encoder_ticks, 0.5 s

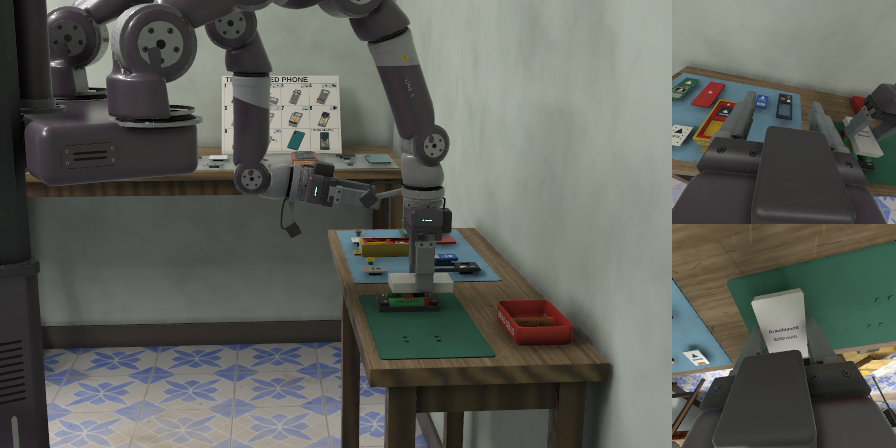R joints 10 55 26 77 0 21 18, 480 -267 50, 0 0 -100, -47 -88 0, 57. L joints -27 52 52 77 1 -80 0, 526 -49 145, 88 -44 -19, -45 -89 0, 76. Torso joints 792. Base. Camera -394 -1396 467, 52 83 -22, 85 -53 0
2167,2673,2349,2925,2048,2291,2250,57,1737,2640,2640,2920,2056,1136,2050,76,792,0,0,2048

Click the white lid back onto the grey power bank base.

2195,2674,2378,2929,2222,2279,2055,47,1737,2640,2640,2920,2055,1136,2050,76,792,0,0,2048
